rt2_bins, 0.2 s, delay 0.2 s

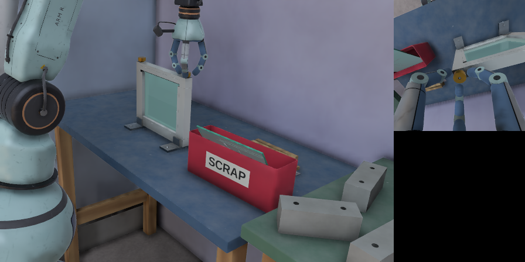R 404 152 242, 1 1 -100, 55 84 1, 35, tips 0 -25 146, 22 13 146, -22 13 147. Base. Camera -85 -907 512, 42 83 -36, 90 -43 5

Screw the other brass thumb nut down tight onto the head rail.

0 128 128 128 128 128 220 192 128 128 128 128 128 128 128 128 128 128 128 128
